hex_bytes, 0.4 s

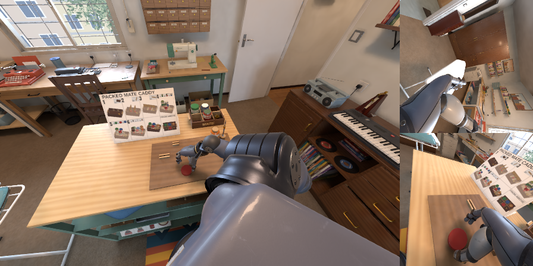R -70 610 340, -11 98 -17, -84 0 54, 71, tips 15 3 124, 23 90 126, 7 90 125, -10 40 66, -21 39 60. L -607 102 -82, -67 -17 72, 71 -42 57, 96, tips 15 12 123, 21 -106 124, 4 -106 125, -13 -107 122, -28 -104 102. Base. Head -57 47. Camera 675, 0 74 68, 100 0 0

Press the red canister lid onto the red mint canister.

8067F586180080080040A800800800800800800800800800800800800800800800800800800800800800000800800800800800800800800800800800800800800800800800800800800
